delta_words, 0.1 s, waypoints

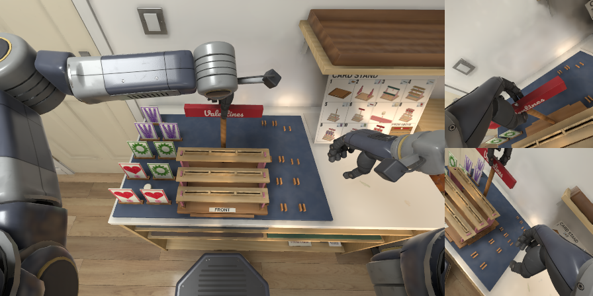R 289 402 233, 0 100 -1, -29 1 96, 33, tips 15 23 124, 21 71 125, 4 70 125, -12 71 121, -27 73 109. L 5 372 401, 0 100 7, 1 7 -100, 30, tips 15 -24 124, 23 -69 125, 6 -69 125, -10 -40 66, -22 -39 59. Base. Head 0 54. Camera 682, 0 81 58, 100 0 0

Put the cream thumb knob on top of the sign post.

R left 2 away 2 open 1t500499500i500500500m500501500r500501500l500500501 L up 6 open 1t499500500i500500500m500500500r500500501l500500500 B500500500 E503497
